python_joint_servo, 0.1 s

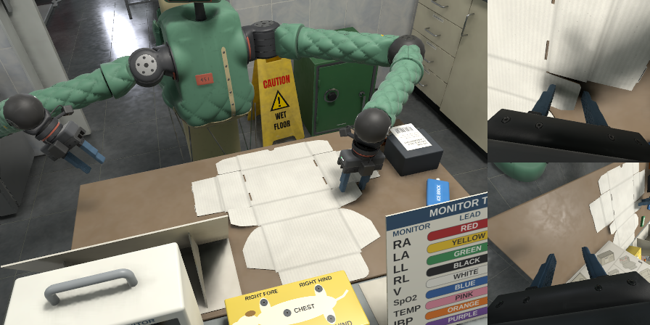R joints 36 84 -9 118 116 -88 57, 585 -467 166, 21 50 -84, 29 79 54, 50. L joints 95 44 -88 95 100 -89 44, 826 199 24, -2 -14 -99, 13 98 -15, 50. Torso joints 443. Base. Camera 1475 -290 832, -72 20 -67, 34 94 -8
right.servo_j([0.623, 1.463, -0.155, 2.066, 2.029, -1.534, 1.001])
right.gripper.move(0.050)
left.servo_j([1.657, 0.775, -1.537, 1.662, 1.742, -1.551, 0.766])
left.gripper.move(0.050)
torso.move(0.443)
base.move(0.000, 0.000, 0.000)

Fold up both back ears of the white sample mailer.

right.servo_j([0.739, 1.427, -0.263, 2.053, 2.023, -1.529, 1.000])
right.gripper.move(0.051)
left.servo_j([1.658, 0.775, -1.537, 1.662, 1.743, -1.552, 0.767])
torso.move(0.442)
